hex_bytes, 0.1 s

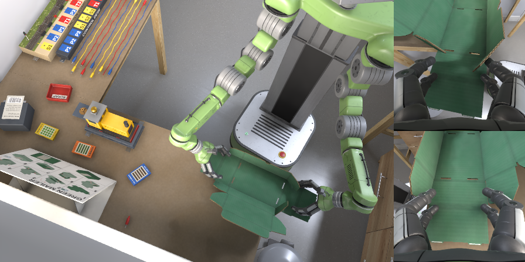R 130 1432 431, 69 67 -28, -38 0 -93, 87, tips 19 -52 147, 18 52 146, -18 53 146, -18 -53 146. L 445 1423 292, -74 65 19, 29 6 95, 93, tips 19 55 147, 18 -53 146, -18 -54 146, -18 54 147. Base. Camera 2281, 2 92 38, 100 -2 0

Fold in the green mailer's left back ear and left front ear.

8008008008008008004EC800800800800800800800800800800800800800800800800800800493800800800800800800800800800800800800800800800
